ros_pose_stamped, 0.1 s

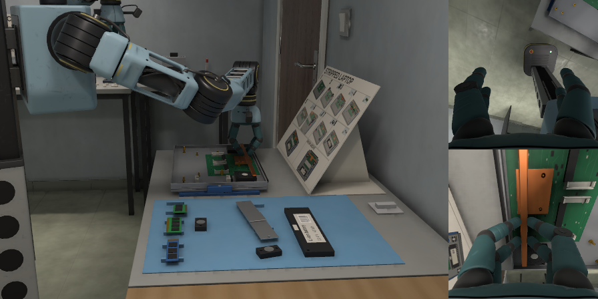R 534 -58 40, 0 -2 -100, -93 38 0, 7, tips 19 -10 131, 19 13 131, -19 13 131, -19 -10 131. L 239 223 307, 0 0 -100, 0 -100 0, 112, tips 19 66 131, 19 -66 131, -19 -66 131, -19 66 131. Base. Camera -106 -1209 427, 43 86 -28, 90 -44 0
right_pose: {position: {x: 0.5339, y: -0.0583, z: 0.0404}, orientation: {x: 0.558, y: -0.830, z: 0.006, w: 0.007}}
right_gripper: {position: 0.0071}
right_thumb: {thumb_x: 0.0186, thumb_y: -0.0104, thumb_z: 0.1306}
right_index: {index_x: 0.0186, index_y: 0.0128, index_z: 0.1311}
right_middle: {middle_x: -0.0186, middle_y: 0.0130, middle_z: 0.1308}
right_ring: {ring_x: -0.0186, ring_y: -0.0102, ring_z: 0.1307}
left_pose: {position: {x: 0.2385, y: 0.2234, z: 0.3065}, orientation: {x: -1.000, y: 0.000, z: 0.001, w: 0.000}}
left_gripper: {position: 0.1117}
left_thumb: {thumb_x: 0.0185, thumb_y: 0.0661, thumb_z: 0.1310}
left_index: {index_x: 0.0186, index_y: -0.0661, index_z: 0.1311}
left_middle: {middle_x: -0.0186, middle_y: -0.0661, middle_z: 0.1311}
left_ring: {ring_x: -0.0186, ring_y: 0.0661, ring_z: 0.1310}
base: {forward: 0.0000, left: 0.0000, turn_left: 0.000}

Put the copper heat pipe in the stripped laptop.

right_pose: {position: {x: 0.5340, y: -0.0583, z: 0.0392}, orientation: {x: 0.558, y: -0.829, z: 0.007, w: 0.008}}
right_gripper: {position: 0.0113}
right_thumb: {thumb_x: 0.0186, thumb_y: -0.0127, thumb_z: 0.1305}
right_index: {index_x: 0.0186, index_y: 0.0149, index_z: 0.1309}
right_middle: {middle_x: -0.0186, middle_y: 0.0151, middle_z: 0.1307}
right_ring: {ring_x: -0.0186, ring_y: -0.0125, ring_z: 0.1305}
left_pose: {position: {x: 0.2388, y: 0.2236, z: 0.3065}, orientation: {x: -1.000, y: 0.000, z: 0.001, w: 0.001}}
base: {forward: 0.0001, left: 0.0000, turn_left: 0.000}
